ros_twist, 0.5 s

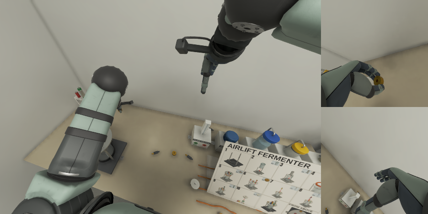R 457 -23 512, 0 0 -100, 100 0 0, 81, tips 13 -10 103, 18 89 104, 3 90 105, -11 90 102. L 554 431 129, 1 1 -100, -71 -71 -1, 18, tips 13 -23 104, 20 -54 105, 5 -54 105, -8 -35 47. Base. Camera 131 23 716, 65 19 -73, 28 -96 0

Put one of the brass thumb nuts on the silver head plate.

right_twist: {linear: {x: 0.000, y: 0.000, z: 0.000}, angular: {x: 0.00, y: 0.00, z: 0.00}}
right_gripper: {position: 0.081}
right_thumb: {thumb_x: 0.000, thumb_y: 0.000, thumb_z: 0.000}
right_index: {index_x: 0.000, index_y: 0.000, index_z: 0.000}
right_middle: {middle_x: 0.000, middle_y: 0.000, middle_z: 0.000}
right_ring: {ring_x: 0.000, ring_y: 0.000, ring_z: 0.000}
left_twist: {linear: {x: -0.179, y: -0.008, z: 0.144}, angular: {x: -0.01, y: 0.01, z: 0.52}}
left_gripper: {position: 0.003}
left_thumb: {thumb_x: 0.000, thumb_y: 0.000, thumb_z: 0.000}
left_index: {index_x: 0.000, index_y: 0.000, index_z: 0.000}
left_middle: {middle_x: 0.000, middle_y: 0.000, middle_z: 0.000}
left_ring: {ring_x: 0.000, ring_y: 0.000, ring_z: 0.000}
cmd_vel: {linear: {x: 0.000, y: 0.000}, angular: {z: 0.000}}
